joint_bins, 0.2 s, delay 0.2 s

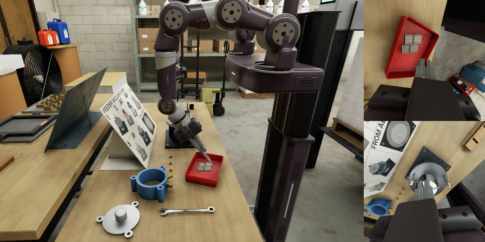R joints -10 42 5 122 -2 10 56, 390 -134 230, 0 0 -100, -70 -71 0, 3. L joints -5 69 14 97 1 35 -88, 275 170 101, -58 4 -82, -82 3 58, 3. Torso joints 892. Base. Camera 373 892 534, -2 -92 -40, -100 3 -1

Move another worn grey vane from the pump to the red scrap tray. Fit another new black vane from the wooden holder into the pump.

127 130 129 127 128 126 129 1 128 139 128 118 128 126 128 1 128 128 128 128
